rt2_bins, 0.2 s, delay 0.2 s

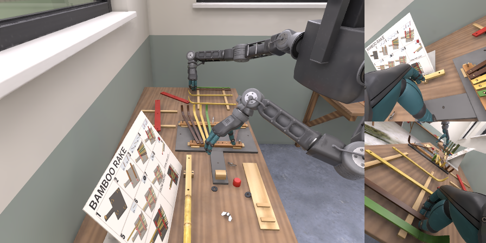R 377 -688 11, -1 0 -100, 35 94 0, 11, tips 15 34 125, 24 60 126, 6 60 126, -10 40 66. L 548 60 100, 0 0 -100, -100 0 0, 96, tips 15 12 123, 21 -106 124, 4 -106 125, -13 -107 122. Base. Camera 904 669 650, -26 -80 -54, -95 31 0

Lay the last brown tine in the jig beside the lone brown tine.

0 128 128 128 128 128 128 255 129 138 125 127 124 127 128 124 127 128 128 126 128 128 128 128 128 128 0 128 128 128 128 128 128 128 128 128 128 128 128 128 128 128
